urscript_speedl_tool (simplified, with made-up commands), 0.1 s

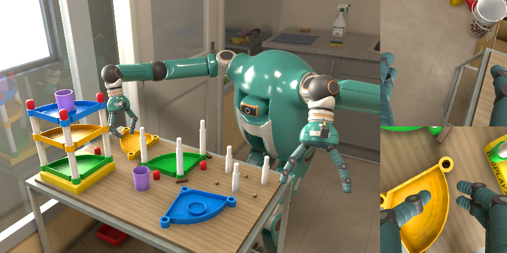R -268 651 1257, 19 94 -27, -83 0 -55, 34, tips 0 -26 145, 12 26 147, -12 25 146. L 295 518 719, -15 82 -55, -96 0 27, 126, tips 0 75 145, 12 -74 147, -12 -74 147. Base. Camera 759, -1 45 89, 100 2 0

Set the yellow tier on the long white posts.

right: speedl(in_tool([-0.032, 0.007, 0.016, 0.04, -0.02, -0.02]), a=5)
right: rq_move(184)
right: set_thumb([0.000, 0.000, 0.000])
right: set_index([0.000, 0.000, 0.000])
right: set_middle([0.000, 0.000, 0.000])
left: speedl(in_tool([0.000, 0.000, 0.000, 0.00, 0.00, 0.00]), a=5)
left: rq_move(0)
left: set_thumb([0.000, 0.000, 0.000])
left: set_index([0.000, 0.000, 0.000])
left: set_middle([0.000, 0.000, 0.000])
set_base([0.000, 0.000, 0.00])
